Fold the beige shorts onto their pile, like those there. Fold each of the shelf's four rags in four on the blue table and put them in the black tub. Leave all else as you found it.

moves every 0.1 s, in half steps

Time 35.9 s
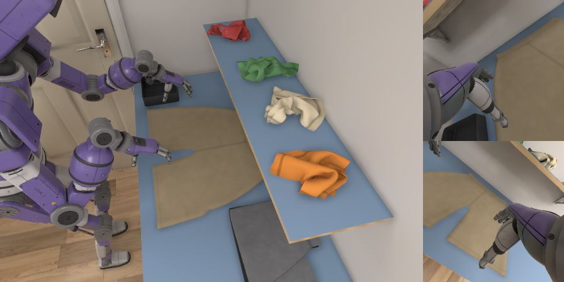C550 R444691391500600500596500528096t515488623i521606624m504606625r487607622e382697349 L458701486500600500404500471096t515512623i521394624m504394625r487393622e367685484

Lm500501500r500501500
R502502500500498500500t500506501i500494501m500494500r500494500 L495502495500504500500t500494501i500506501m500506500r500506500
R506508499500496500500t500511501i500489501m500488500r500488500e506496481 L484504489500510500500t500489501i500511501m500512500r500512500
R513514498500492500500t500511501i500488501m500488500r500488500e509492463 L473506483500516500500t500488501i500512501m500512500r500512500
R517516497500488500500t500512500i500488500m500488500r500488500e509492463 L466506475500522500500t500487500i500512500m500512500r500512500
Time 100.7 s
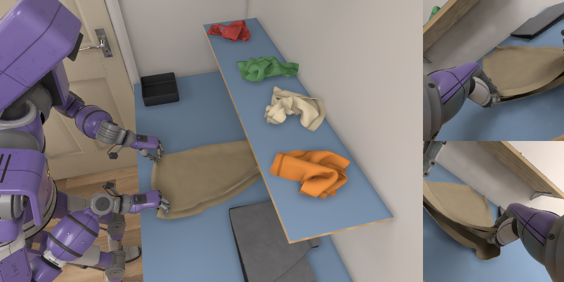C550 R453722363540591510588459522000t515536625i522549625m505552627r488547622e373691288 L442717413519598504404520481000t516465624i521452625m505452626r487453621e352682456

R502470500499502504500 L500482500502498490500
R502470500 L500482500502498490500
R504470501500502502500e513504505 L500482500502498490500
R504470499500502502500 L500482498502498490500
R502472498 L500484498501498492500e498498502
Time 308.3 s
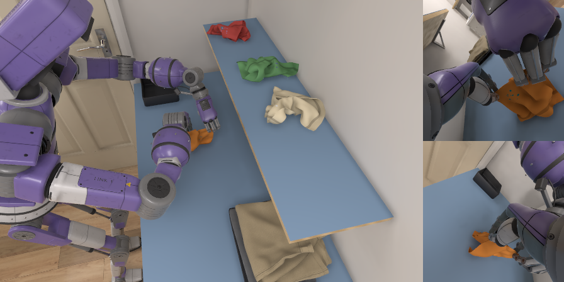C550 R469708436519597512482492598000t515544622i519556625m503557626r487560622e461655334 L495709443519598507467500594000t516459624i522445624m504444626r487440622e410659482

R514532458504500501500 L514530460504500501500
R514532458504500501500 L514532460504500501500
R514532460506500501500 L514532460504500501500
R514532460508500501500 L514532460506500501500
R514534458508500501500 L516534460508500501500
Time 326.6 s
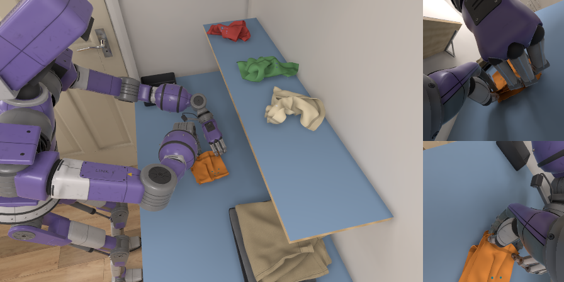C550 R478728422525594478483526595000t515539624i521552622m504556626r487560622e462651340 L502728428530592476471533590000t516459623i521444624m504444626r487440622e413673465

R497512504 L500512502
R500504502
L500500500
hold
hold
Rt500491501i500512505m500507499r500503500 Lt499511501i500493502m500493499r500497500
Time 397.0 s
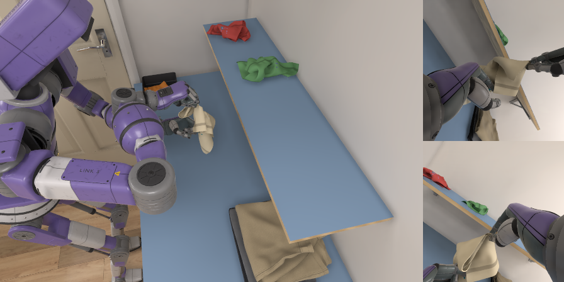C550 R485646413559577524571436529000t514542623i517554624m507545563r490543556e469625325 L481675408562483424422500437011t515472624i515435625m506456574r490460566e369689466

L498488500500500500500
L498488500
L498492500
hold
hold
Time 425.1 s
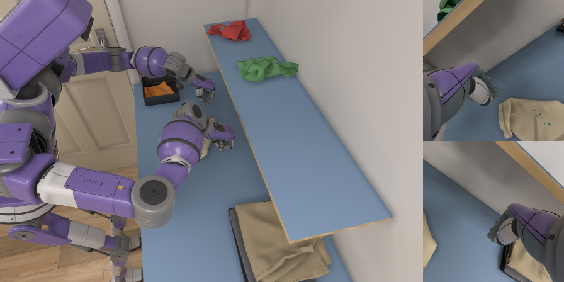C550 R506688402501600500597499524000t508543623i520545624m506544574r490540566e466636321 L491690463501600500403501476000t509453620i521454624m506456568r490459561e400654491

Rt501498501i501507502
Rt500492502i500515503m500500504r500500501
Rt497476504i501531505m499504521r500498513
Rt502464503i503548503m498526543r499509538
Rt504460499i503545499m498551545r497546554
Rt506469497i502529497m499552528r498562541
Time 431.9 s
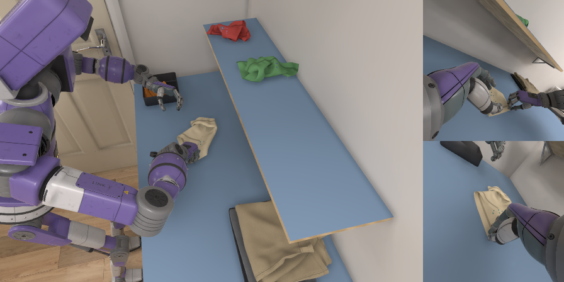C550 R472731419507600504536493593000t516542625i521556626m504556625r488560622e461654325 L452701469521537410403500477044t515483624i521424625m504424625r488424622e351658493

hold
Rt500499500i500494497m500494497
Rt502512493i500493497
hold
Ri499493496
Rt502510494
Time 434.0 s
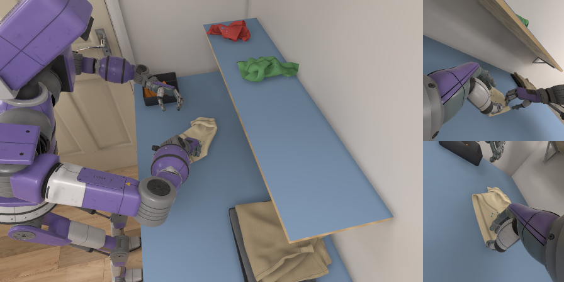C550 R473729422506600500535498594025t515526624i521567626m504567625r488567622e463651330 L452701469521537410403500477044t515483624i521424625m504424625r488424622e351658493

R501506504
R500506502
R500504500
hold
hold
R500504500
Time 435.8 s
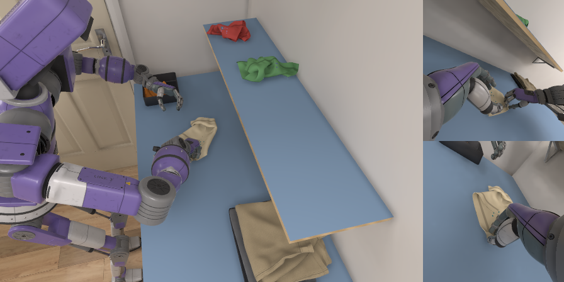C550 R473731423506600500535498594007t516538624i521560626m504560625r488560622e462652331 L452701469521537410403500477044t515483624i521424625m504424625r488424622e351658493

hold
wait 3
Rt503514495i499486494m500490496
Rt503513496m500490497
Ri500488494
Ri500488494
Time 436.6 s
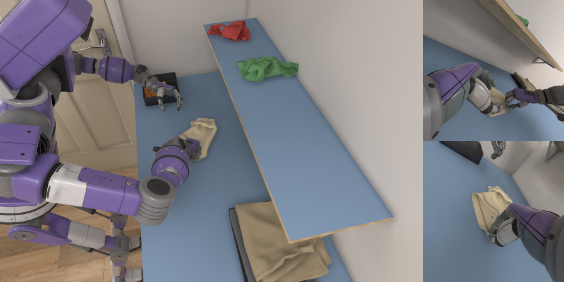C550 R473731423506600500535498594000t517541624i521555624m504554624r488560622e462652331 L452701469521537410403500477044t515483624i521424625m504424625r488424622e351658493

Ri499488494
hold
Ri499488494
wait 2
Ri498488494
hold
R500500500
R502492500
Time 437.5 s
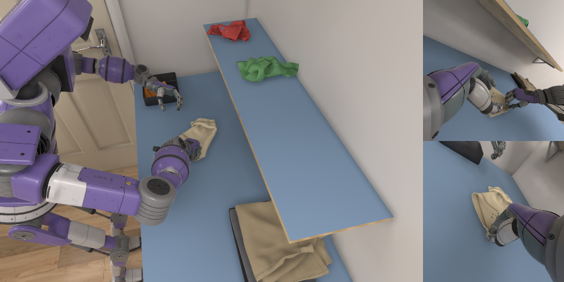C550 R473731423506600500535498594000t516541624i521554623m504551623r488560622e462652331 L452701469521537410403500477044t515483624i521424625m504424625r488424622e351658493

R502478502
R503462507500502500500e510474500
R504452509500504500500e512470502
R504446511500510502500e510474502
R506442513500514502500e509476504
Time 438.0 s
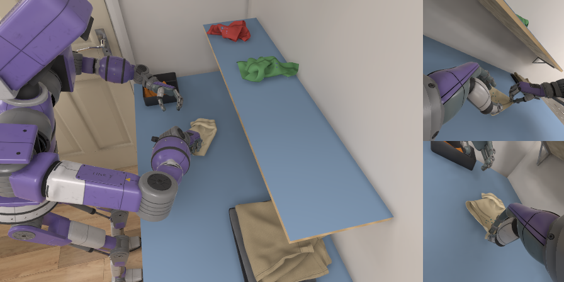C550 R474719425505600500540498591000t516541624i521554623m504550622r488560622e464647331 L452701469521537410403500477044t515483624i521424625m504424625r488424622e351658493

R505440515500516502500e509474508
R505440515500516500500e508474512
R508440514500516500500e508474512
R508442512500518502500e508474512
R504440509500518502500e506472509
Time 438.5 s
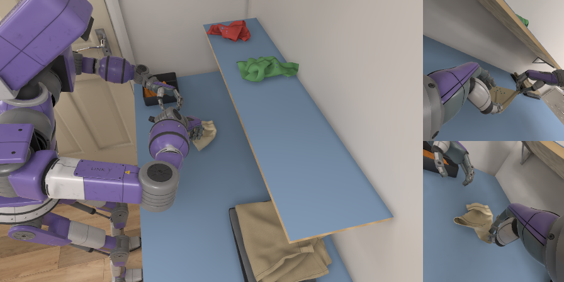C550 R476702429504600499555498584000t516541624i521554623m504550622r488560622e467640334 L452701469521537410403500477044t515483624i521424625m504424625r488424622e351659493

R505440505500518502500e507472507
R504440499500520502500e506472503
R505442495502522502500e506472501
R507438493502522502500
R508442491500520502500
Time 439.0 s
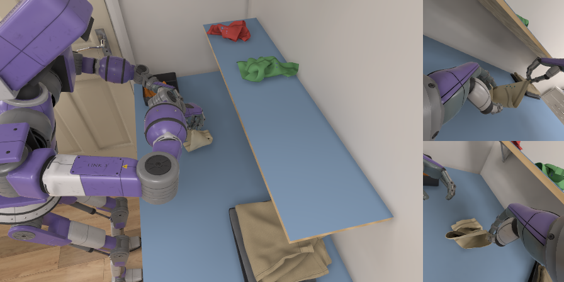C550 R478686428502600500570499571000t516541624i521554623m504550622r488560622e468632335 L452701469521537410403500477044t515483624i521424625m504424625r488424622e351659493

R506440489500520502500
R507442487500522502500
R507442487500522502500
R507440487500522502500e502462502
R505442487500522502500e502460502
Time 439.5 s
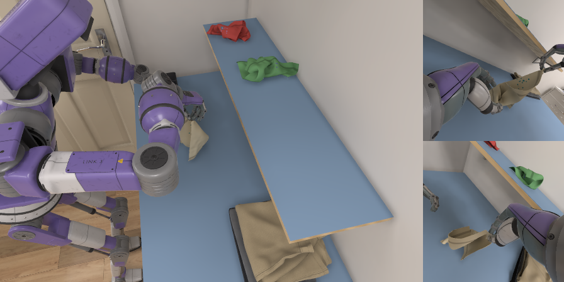C550 R479669424500600500583500555000t516541624i521554623m504550622r488560622e469624335 L452700469521537410403500477044t515483624i521424625m504424625r488424622e351658493

R505440485500524500500e501462506
R505442483500524500500e499466504
R505440483500522500500
R505446483500522500500
R505454483498520500500
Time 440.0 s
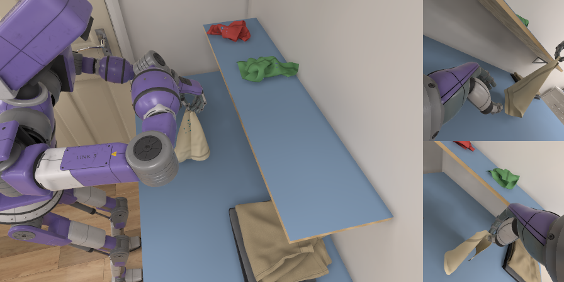C550 R481654419500600500593500536000t516541624i521554623m504550622r488560622e469614335 L452701469521537410403500477044t515483624i521424625m504424625r488424622e351658493

R505460487498516500500
R504472491500510500500i499488494
R503484494500506500500
R500496498
hold
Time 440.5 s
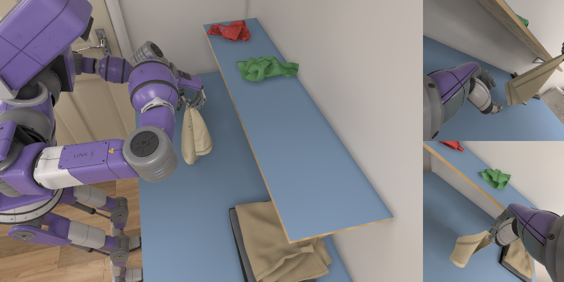C550 R481649417500600500595500530000t515541624i520554623m504550622r488560622e469611335 L452701469521537410403500477044t515483624i521424625m504424625r488424622e351658493

hold
hold
hold
hold
hold
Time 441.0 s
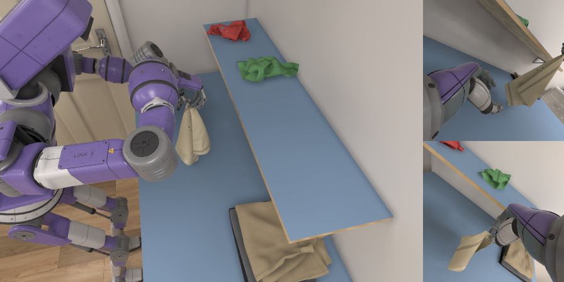C550 R481649417500600500595500530000t515541624i520554623m504550622r488560622e469611335 L452701469521537410403500477044t515483624i521424625m504424625r488424622e351658493

hold
hold
hold
hold
hold
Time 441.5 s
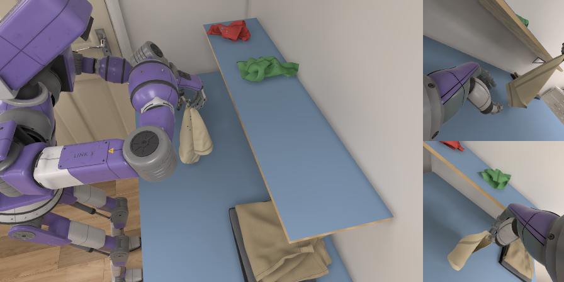C550 R481649417500600500595500530000t515541624i520554623m504550622r488560622e469611335 L452701469521537410403500477044t515483624i521424625m504424625r488424622e351658493

hold
hold
hold
hold
hold
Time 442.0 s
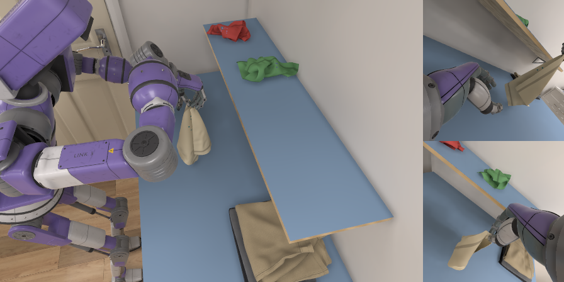C550 R481649417500600500595500530000t515541624i520554623m504550622r488560622e469611335 L452701469521537410403500477044t515483624i521424625m504424625r488424622e351658493

hold
hold
hold
hold
hold
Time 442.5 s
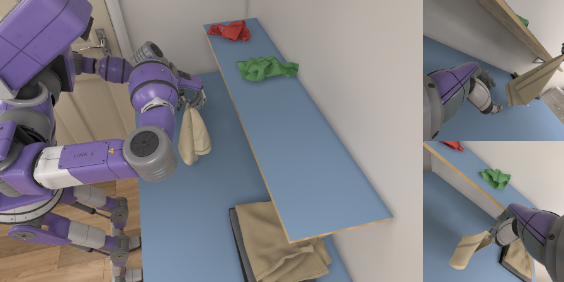C550 R481649417500600500595500530000t515541624i520554623m504550622r488560622e469611335 L452701469521537410403500477044t515483624i521424625m504424625r488424622e351658493

hold
hold
hold
hold
hold
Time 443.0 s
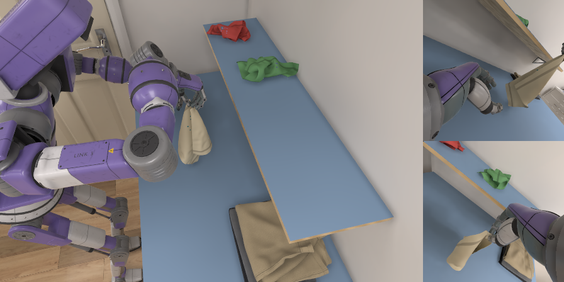C550 R481649417500600500595500530000t515541624i520554623m504550622r488560622e469611335 L452701469521537410403500477044t515483624i521424625m504424625r488424622e351658493

hold
hold
hold
hold
hold
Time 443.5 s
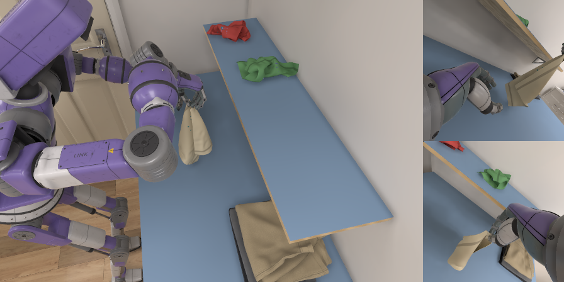C550 R481649417500600500595500530000t515541624i520554623m504550622r488560622e469611335 L452701469521537410403500477044t515483624i521424625m504424625r488424622e351658493

hold
hold
hold
hold
hold
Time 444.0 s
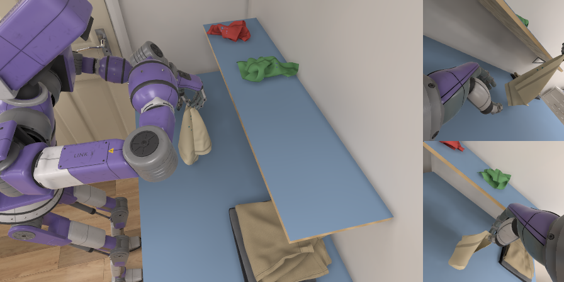C550 R481649417500600500595500530000t515541624i520554623m504550622r488560622e469611335 L452701469521537410403500477044t515483624i521424625m504424625r488424622e351658493

hold
hold
hold
hold
hold
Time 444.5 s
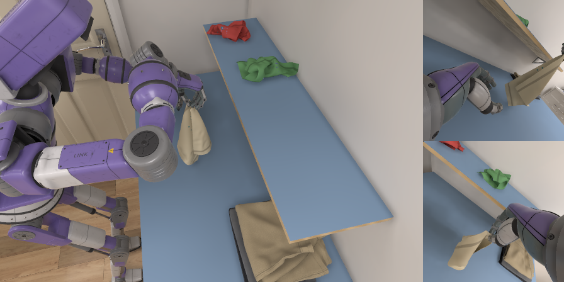C550 R481649417500600500595500530000t515541624i520554623m504550622r488560622e469611335 L452701469521537410403500477044t515483624i521424625m504424625r488424622e351658493

hold
hold
hold
hold
hold
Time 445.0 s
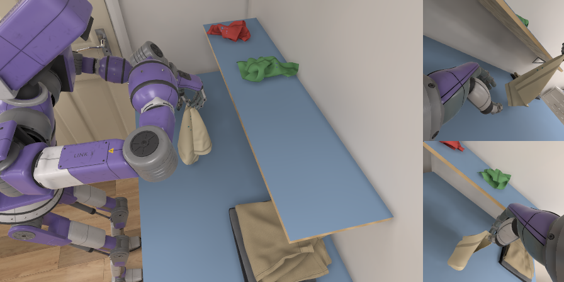C550 R481649417500600500595500530000t515541624i520554623m504550622r488560622e469611335 L452701469521537410403500477044t515483624i521424625m504424625r488424622e351658493

hold
hold
hold
hold
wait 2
Lt500499500i500501500r500501500
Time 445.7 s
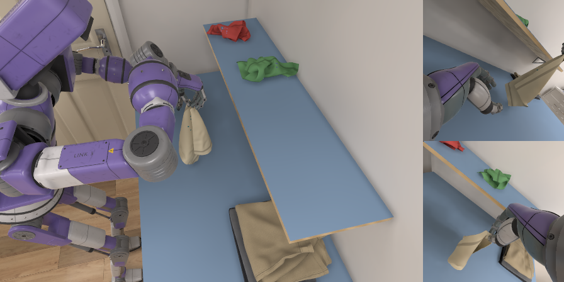C550 R481649417500600500595500530000t515541624i520554623m504550622r488560622e469611335 L452701469521537410403500477044t515483624i521424625m504424625r488424622e351658493

R500500500500496500500 L501500496t500495500i500505500m500505500r500505500
R500500500500492500500 L503500493502498500500e495506495
R500500500500488500500 L505498487t500496500i500505500m500505500r500505500e493508495
R500500500500484500500 L503496484502498500500t500496500i500503500m500503500e493504497
R500500500500482500500 L505496483504496501500t500492499i500505499
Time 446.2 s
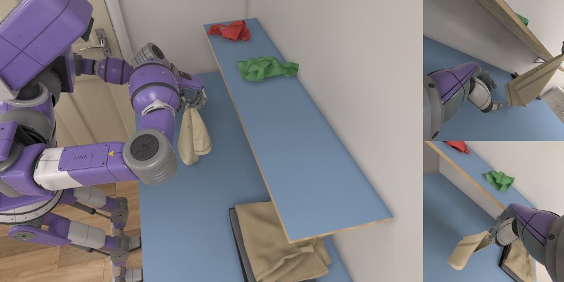C550 R481649417500600500592500538000t515541624i520554623m504550622r488560622e469612334 L453700467522539410403500476033t515478624i521430625m504429625r488430622e350660493

R500498500502482500500 L506498481504496501500t500499500i500501500
R500500500502480500500 L506498479504498501500t500496499i500503499m500502499
R500500500500480500500e499498484 L506496481504498501500t500502500i500499500m500501500
R500500500500480500500 L506496481502496500500
R500498500500480500500 L506498481502496500500t500502501i500498501
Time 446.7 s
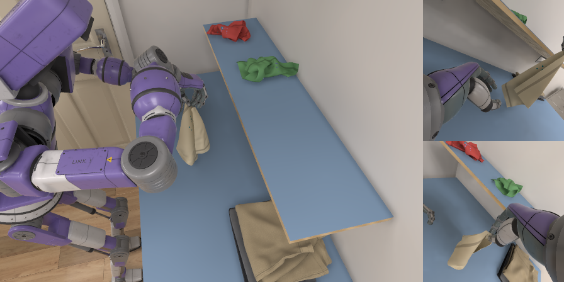C550 R481649418500600500584500555000t515541624i520554623m504550622r488560622e469612329 L455699461525542413404500473028t515475624i521432625m504431625r488430622e349658493

R500500500500480502500 L506498479504496503500
R502498498500480500500 L506496481504496501500
R502500498500480500500 L506498481504498501500
R500500500500480500500 L506498479504498501500
R500500500500482500500 L508496479504496501500
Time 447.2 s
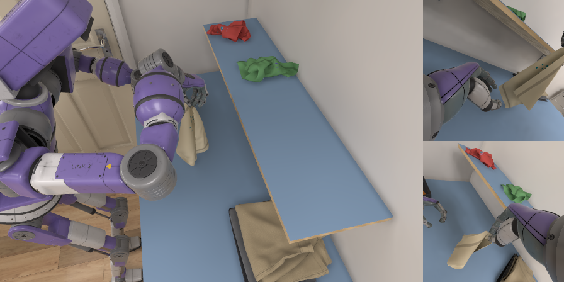C550 R481649417500600500572500570000t515541624i520554623m504550622r488560622e468614326 L456699456527545415405500470030t515475624i521431626m504431625r488430622e350655495

R500500500500482500500 L506496481504496503500
R500500500502480500500 L506496481504496503500
R500500500502480500500 L506498479
R500498500500480500500 L506498479504498501500
R500498500500480502500 L506496481504496501500
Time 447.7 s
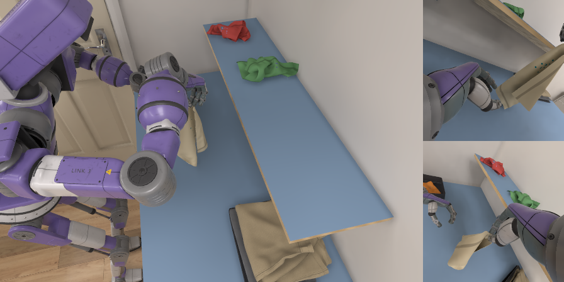C550 R481648417500600500558500582000t515541624i520554623m504550622r488560622e468616323 L458698450529548417406500467029t515475624i521431626m504431625r488430622e354651498

R500500500500480500500 L506496481504496501500
R500500500500480500500 L506498477504498501500
R500500500500480500500 L506496477504498501500
R500500500500480500500 L506496481504496501500
R500500500500482500500 L505498485
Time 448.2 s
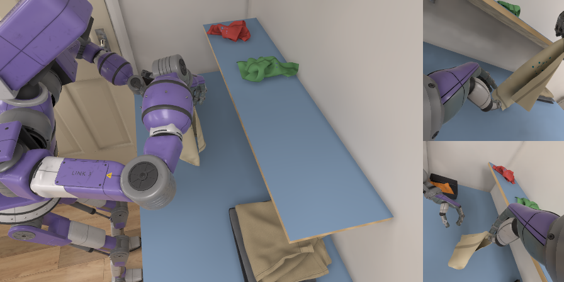C550 R481648417500600500541500591000t515541624i520554623m504550622r488560622e468618322 L460697444531551420407500464029t515475624i521431626m504431625r488430622e362642503

R500498500500484500500e500498500 L503498484502498502500
R500500500500486500500 L502500488502498502500
R500500500500490500500 L501500492502498500500
L499502494
hold
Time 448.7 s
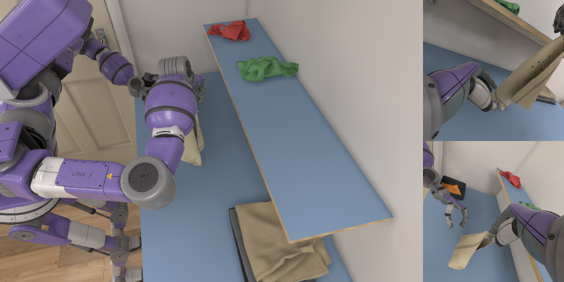C550 R481648417500600500531500595000t515541624i520554623m504550622r488560622e468618322 L461697442533552421408500462029t515475624i521431626m504431625r488430622e366639504

hold
hold
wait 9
L503500496t500496500i500504500m500504500r500505500
L504502491502498500500t501490498i500506499m500502500
L505504485500496500500t500498500i500503500r500502500
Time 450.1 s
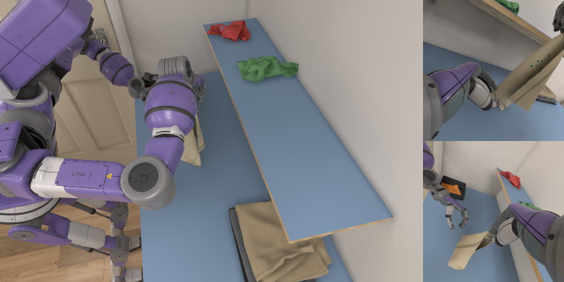C550 R481648418500600500531500595000t515541624i520554623m504550622r488560622e468618322 L461698440533553422408500461020t516470624i521435625m504433625r488434622e367639504

L507504483500494500500t500493499i500505499m500502500r500501500
L508506481500494500500t501485495i499509497m500505498
L508506479500494500500t500499500i500502500m500501500
L508508479500494500500t499507501i500496501
L508506479500494500500t499511503
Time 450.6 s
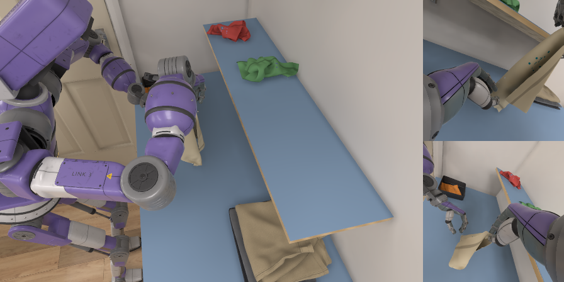C550 R481648418500600500531500595000t515541624i520554623m504550622r488560622e468618322 L464699435538553424410500456017t515468623i521437625m504435625r488435622e371642503

L508508477
L510508479500498500500
L512508480
L510506479
L510506479
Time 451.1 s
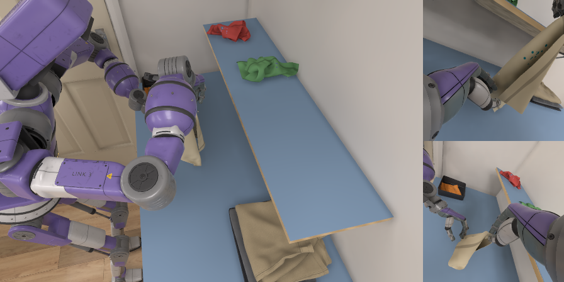C550 R481648418500600500531500595000t515541624i520554623m504550622r488560622e468618322 L466701429539553424411500455021t515471624i521435625m504435625r488435622e376646501

L508506479
L508506481
L506504481
L505502487
L504502489
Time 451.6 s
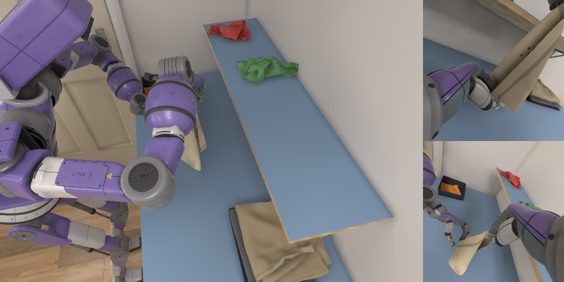C550 R481648418500600500531500595000t515541624i520554623m504550622r488560622e468618322 L468702425539553424411500455021t515471624i521435625m504435625r488435622e380649499

hold
hold
hold
hold
hold
